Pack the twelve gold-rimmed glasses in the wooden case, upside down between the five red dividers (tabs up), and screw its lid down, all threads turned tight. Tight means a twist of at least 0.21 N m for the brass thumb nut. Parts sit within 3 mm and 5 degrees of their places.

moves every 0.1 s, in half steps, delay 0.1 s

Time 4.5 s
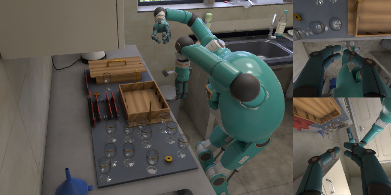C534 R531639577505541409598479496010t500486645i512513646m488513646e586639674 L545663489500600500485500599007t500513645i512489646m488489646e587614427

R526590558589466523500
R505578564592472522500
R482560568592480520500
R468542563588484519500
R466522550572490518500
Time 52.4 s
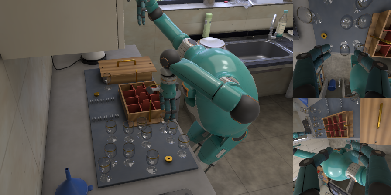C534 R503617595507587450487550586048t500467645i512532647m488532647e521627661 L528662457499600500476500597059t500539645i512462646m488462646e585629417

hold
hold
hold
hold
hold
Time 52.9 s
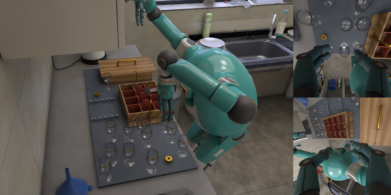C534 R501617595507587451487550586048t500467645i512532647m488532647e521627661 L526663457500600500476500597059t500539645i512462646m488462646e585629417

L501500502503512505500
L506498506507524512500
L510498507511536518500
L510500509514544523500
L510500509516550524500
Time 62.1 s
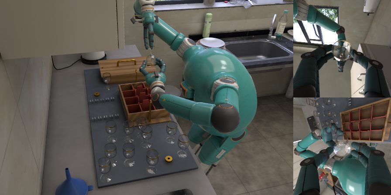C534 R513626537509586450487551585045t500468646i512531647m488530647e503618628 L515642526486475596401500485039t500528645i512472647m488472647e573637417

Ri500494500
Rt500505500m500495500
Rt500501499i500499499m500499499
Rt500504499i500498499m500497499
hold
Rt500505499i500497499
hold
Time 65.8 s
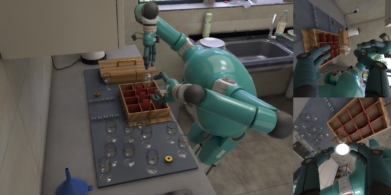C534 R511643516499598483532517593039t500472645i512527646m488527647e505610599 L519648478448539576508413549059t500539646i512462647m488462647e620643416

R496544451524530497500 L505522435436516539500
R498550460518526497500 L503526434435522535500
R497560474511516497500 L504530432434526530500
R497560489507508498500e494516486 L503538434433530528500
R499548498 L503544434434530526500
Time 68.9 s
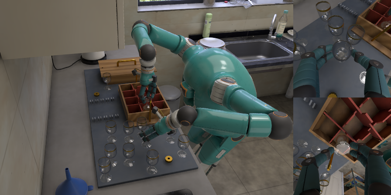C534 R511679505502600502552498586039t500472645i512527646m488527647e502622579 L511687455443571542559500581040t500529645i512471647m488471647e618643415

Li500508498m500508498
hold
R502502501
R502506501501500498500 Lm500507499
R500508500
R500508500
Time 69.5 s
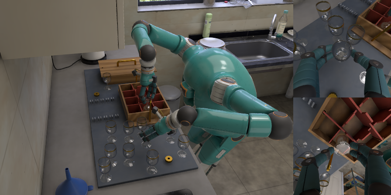C534 R511680505502600502552497586039t500472645i512527646m488527647e502622579 L511687455443571542559500581039t500528645i512472647m488472646e618643415

R500506500t500502499i500499500m500498499 L500490500
Rt500501500i500499500m500499500 L500470500
Rt500498500i500502500m500502500 L500446500
Rt500497500i500503500m500503500 L500424500
Rt500497500i500504500m500504500 L499408502502500499500
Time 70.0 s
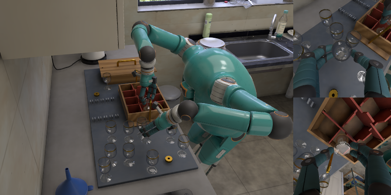C534 R511681505503600502552497586041t500470646i512528646m488528647e501622579 L511679455443571542559500581039t500528645i512472647m488472646e618643415

L498398506507498498500
R500490500 L500408521521490492500
R500472500t500499500 L502432540543478484500e484498497
R501446502 L504452556559472478500e495508496
R501422504 L505464560566470476500e502508499
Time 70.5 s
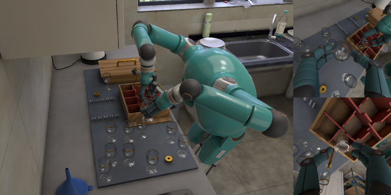C534 R511677505503600502552497586047t500468645i512531646m488531647e502621579 L511656462444565551549477584039t500528645i512472647m488472646e614641414

R502408515493492502500t500499500i500501500 L505470560564472474500
R504406535484480504500 L505474560564476469500
R505408554477472506500 L503476559563480465500
R505412564475468507500 L503478559562484460500
R504416568473466506500 L503480557561488458500
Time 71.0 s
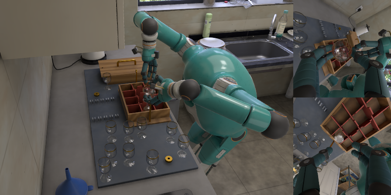C534 R511653513500599489538510592048t500467645i512532646m488531647e504613589 L512648478446545571516422561039t500528645i512472647m488472647e614641414

R504418568471464506500e501494601 L504482556561490458500
R505420566471464506500e505498594 L501486557558492455500
R505418566473464506500 L501488557556498452500
R504420564473466506500 L502490555555502450500
R502426561475468507500 L503492553552504447500
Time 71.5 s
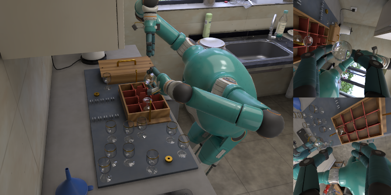C534 R512628532503592461502539592048t500467645i512532646m488531647e505612619 L513643495456520588470405507039t500528645i512472647m488472647e607639414

R503438551478472504500 L502492555550508446500
R503454537485480502500 L502492555550510446500
R500474521491488501500 L503496553547512443500
R500490508 L503498553543516442500
L501500552541520441500
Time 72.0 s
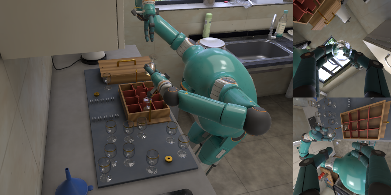C534 R513618541508587450487550586048t500467645i512532646m488531647e505615628 L514642510471499596425438476039t500528645i512472647m488472647e594637413

L501502552539522441500e430488510
L501502551536522442500e431492513
L502500549535522446500
L500502540529518454500
L502500528520514468500
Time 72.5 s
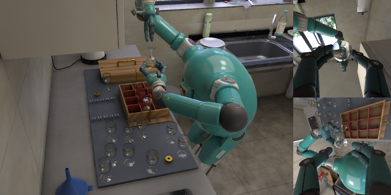C534 R513618541508587451487550586048t500467645i512532646m488531647e505615627 L515642524484478596402491482039t500528645i512472646m488472647e576636416

L501500517512508481500
hold
hold
hold
R495514494499498498500
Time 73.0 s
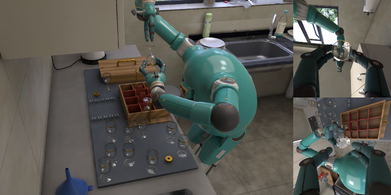C534 R513618541508587451487550586048t500467645i512532646m488531647e505615627 L515642526485474596401500485039t500528645i512472646m488472647e573637417

R493528489497498495500
R493532488497498495500
R498526487t500501500m500499500e494510505
R502522488t500504500i500497500m500497500e498504501 L502500501
R503518490t500501500i500500501m500499500e498502499
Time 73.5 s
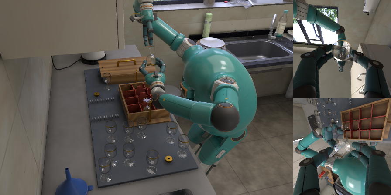C534 R512624538511586449487552585047t500468645i512532646m488531647e503618628 L515642526485474596401500485039t500528645i512472646m488472647e573636417

R500512494501500498500i500499500 Li500507499m500508498
hold
R500500500
Rt500504500i500496500m500496500
Rt500505500i500495500m500495500
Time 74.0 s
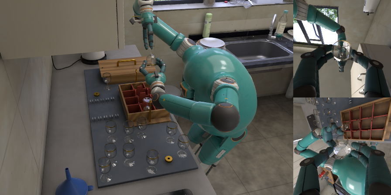C534 R512626537512586450488552585045t500468645i512531647m488530647e503618628 L515642526485474596401500485039t500528645i512471647m488472646e573636417

Rt500505500i500495500m500495500
Rt500499500i500495500m500499500
Rt500503499i500499499m500498499
Rt500505499i500498499m500497499
Ri500500499
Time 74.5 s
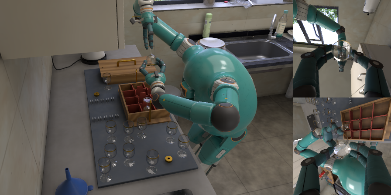C534 R512626537512586450487552585040t500470646i512526646m488527647e503618628 L515642526485475596401500485039t500528645i512471647m488472646e573636417

Ri500499500
Rt500504499i500498500
Rt500503499
hold
Lt500493499i500506499m500506499
Lt500498500i500502500m500502500
Lt500501500i500499500m500499500
Lt500502500i500498500m500498500
Lt500503500i500496500m500496500
Lt500504500i500495500m500495500
Lt500505500
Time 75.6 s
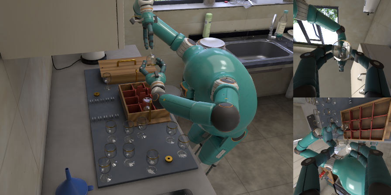C534 R512626537512586450487552585039t500472645i512527647m488527646e503618628 L515642526485474596401500485044t500530645i512469647m488470647e573636417

Lm500497500
Rt500504499 Lt500503500
hold
L499500496t500504500i500496500m500496500
Ri500497499 L504500474
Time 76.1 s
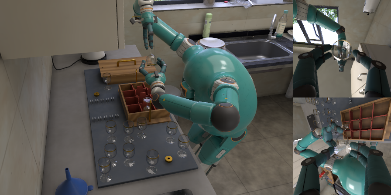C534 R512626537512586450487552585039t500472645i512527647m488527646e503618628 L515642526485474596401500485053t500536645i512466647m488466647e573636417

L509498449499500504500
L515496438489496522500
L517498443476490543500
L517498457470486558500
L516498467466486565500
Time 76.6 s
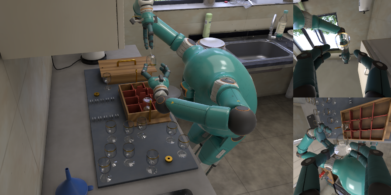C534 R512626537512586450487552585039t500472645i512527646m488527646e503618628 L518641513485482597405477481059t500539645i512462647m488462647e586637414

L518500470463488568500
R501502498 L518502468463488568500
R505508489506506500500 L520504460463492568500
R511516478513514500500 L521506450463498568500
R516524467518522497500 L522506442461502566500
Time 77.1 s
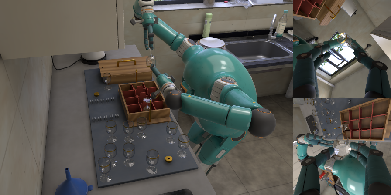C534 R513627535510587452490549587039t500472645i512527646m488527646e503618627 L523642503479505598440420492059t500539645i512462647m488462647e602639413

R521532458522528496500 L522508440459504565500e549516503
R524536455524532497500 L523510438457508564500
R525538453526532497500 L523512438457510564500
R523538453526532496500 L523516438458514562500
R523538451526534496500 L523516438458520562500
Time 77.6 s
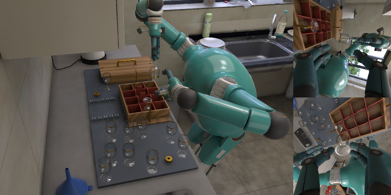C534 R519638523501596473519526595039t500472645i512527646m488527646e505609608 L530646485474531592503405532059t500539645i512462647m488462647e617643415

R525538451524534497500 L523518438456524562500
R525538453524532497500 L522520440455524559500
R522540455525530495500 L522522440455526557500e520518504
R519544458522528496500 L523524438456532556500e514518502
R514554469517522499500 L523528438455536553500e512518502
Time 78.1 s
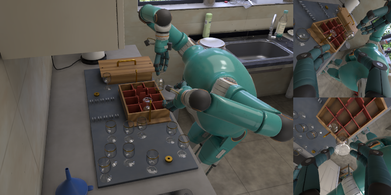C534 R526649512500600496547504588039t500472645i512527646m488527646e511606586 L536652468472552581559443557059t500539645i512462647m488462647e623647416

R510560482509512499500 L523532438453540551500
R504556495e492512491 L522538440454542549500
R500540500500502500500 L521548444457540545500
R500520500 L514568460469530532500
R500508500 L508582480482518519500
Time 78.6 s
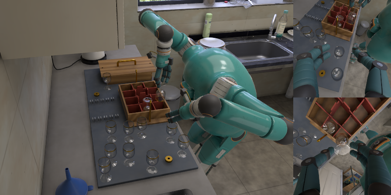C534 R527660509500600500552500585039t500472645i512527646m488527646e510608582 L541663453472568567589492545059t500539645i512462647m488462647e627651417

L502572492491508508500
L500550500e513514504
L499526502
hold
hold
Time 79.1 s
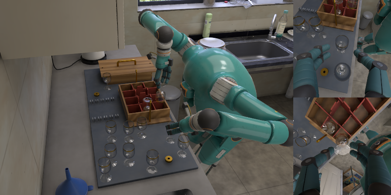C534 R527661509500600500552500585039t500472645i512527646m488527646e510608582 L542677452472570565592500540059t500539645i512462647m488462647e631654419

hold
R496508499501500496500 L493514517
R492520498502500492500 L486530533
R494538498 L483536537
R498550499 L486534533t500497500i500503500m500503500
R500558500501500498500 L489530528
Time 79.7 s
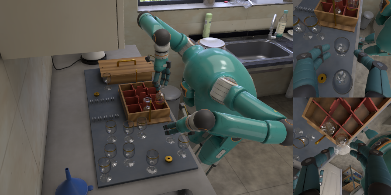C534 R526665509503600501552498585039t500472645i512527646m488527646e508611582 L539682457472571565592499540059t500539645i512462647m488462647e630653418

R500558500 L491524522499500502500t500497500i500503500m500503500
R500548500 L494512513t500495500i500505500m500505500
R500534500 Lt500495500i500505500m500505500
R500518500 L500500500t500495500i500505500m500505500
Lt500495500i500506500m500505500
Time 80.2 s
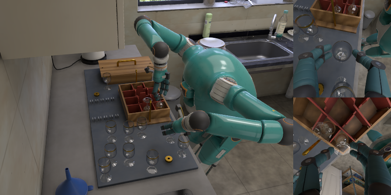C534 R526679509504600501552497585039t500472645i512527646m488527646e504617581 L537687462472571565592500540049t500533645i512467647m488467647e629652418

Lt500495500i500506500m500505500
Lt500495500i500506500m500505500
Lt500499500i500501500m500501500
Lt500496499i500503499m500503499
Lt500492498i500506498m500506499
Lt500489497i500508498m500508498
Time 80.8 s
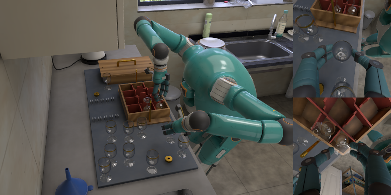C534 R526679509504600501552497585039t500472645i512527646m488527646e504617581 L537687462472571565592500540041t500529646i512472647m488471647e629652418

hold
Lt500489497i500508498m500508498
L500496500
R500504500 L500480500
R502506501 L500458500
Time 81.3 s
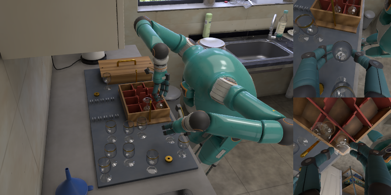C534 R526679509504600501552497585039t500472645i512527646m488527646e504617581 L537687462472571565592500540039t500528645i512473647m488472647e629652418

R502508501 L500434500
R500508500t500503500i500498500 L500414500501498498500e483498493
R500506500t500501500i500499500m500499500 L497402503504496495500
Rt500499500i500501500m500501500 L495400511509492490500
Rt500498500i500502500m500502500 L489420528524480476500
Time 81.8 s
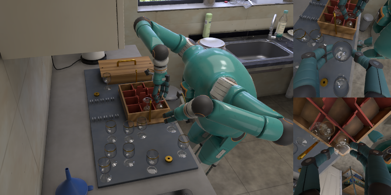C534 R526681509504600501552497585039t500471646i512527646m488527646e503618581 L537668462472571565591498541039t500528645i512473647m488472647e625650416

Rt500497500i500503500m500503500 L485446543537466461500
Ri500503500m500503500 L480462550543460455500
R500498500 L480470550546460453500
R500480500t500499500 L482474551544464451500
R500458500498500499500t500499500i500501500 L482476551545466449500
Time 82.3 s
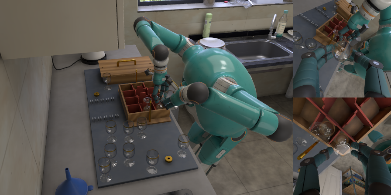C534 R526681509504600501552497585045t500468646i512530646m488531647e503618581 L533653473473557578569455557039t500528645i512473647m488472647e619645415

R499434502498498499500 L482478551544470444500e480494496
R498416506498496501500t500499500i500501500m500501500 L482480553545474443500e476494495
R494408521491488503500i500501500 L482482551543476442500e476492497
R486406540482476505500 L482484551543478442500
R479410554475470507500 L482484553541482439500
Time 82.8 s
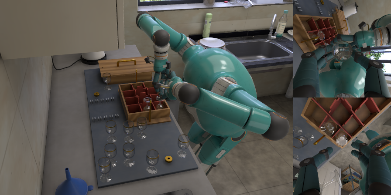C534 R525660512503600496546502589047t500467646i512531646m488532647e506610590 L528646488475534591512408538039t500528645i512473647m488472647e612642414

R478414560472466508500 L480486552541486439500
R477418562472464508500e497498597 L480490550540490437500
R478418560472464508500e501502592 L483492549540494437500
R478418560472466508500 L482494551540496437500
R478420560473466506500 L482494551538498436500
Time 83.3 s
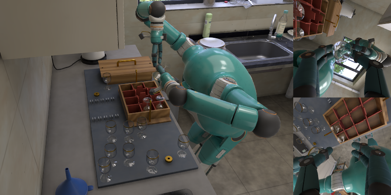C534 R519637527501596470515529594048t500467646i512532646m488532647e505610615 L523642503479512597455411501039t500528645i512473647m488472647e602638413

R476422558473466506500 L482496551537502434500
R478428552475470507500 L482498551536506436500
R484446539482478505500 L482502551536510436500
R491464524489484503500 L483502549534512435500e429488512
R495482511495492503500 L482502547534514437500
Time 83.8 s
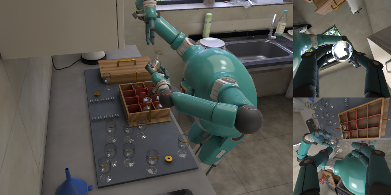C534 R513619540507587452490549587048t500467646i512532646m488532647e506614627 L518642517484490598412457481039t500528645i512473647m488472647e585635415

L485502543530512444500
L488502532524508457500
R501500498500500500500 L494500521517506472500
L497500511508504486500
R500500500
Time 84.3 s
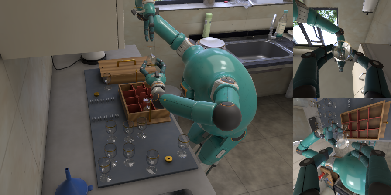C534 R513618541507587451487550586048t500467646i512532646m488532647e506614628 L515642525485475596401498484039t500528645i512473647m488472647e574636417

hold
hold
R499516496499500498500
R497530489497498497500
R495532488497498497500
